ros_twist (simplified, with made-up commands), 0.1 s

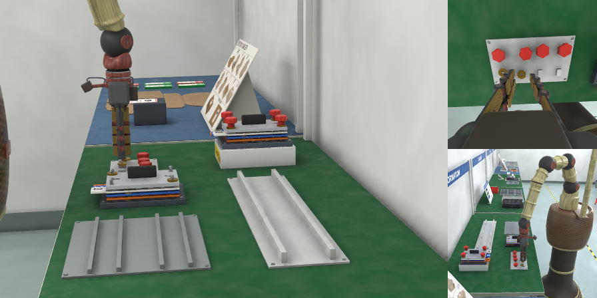R 431 332 855, -1 -1 -100, -1 -100 1, 36. Base. Camera 469 -1563 1277, 12 97 -22, 99 -12 -2

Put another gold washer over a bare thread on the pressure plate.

twist: {linear: {x: -0.002, y: -0.005, z: 0.003}, angular: {x: 0.00, y: 0.00, z: 0.00}}
gripper: {position: 0.036}
cmd_vel: {linear: {x: 0.000, y: 0.000}, angular: {z: 0.00}}
